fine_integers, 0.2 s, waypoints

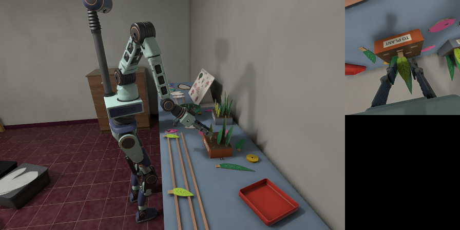R 371 -426 944, 73 -25 -64, 32 95 0, 40. Base. Camera -126 -1133 1460, 34 83 -43, 92 -40 -4
37150,-42593,94375,3711,22369,-1716,3983,0,0,0

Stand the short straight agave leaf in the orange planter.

37058,-42553,93575,3726,22304,-1739,3414,7,13,0
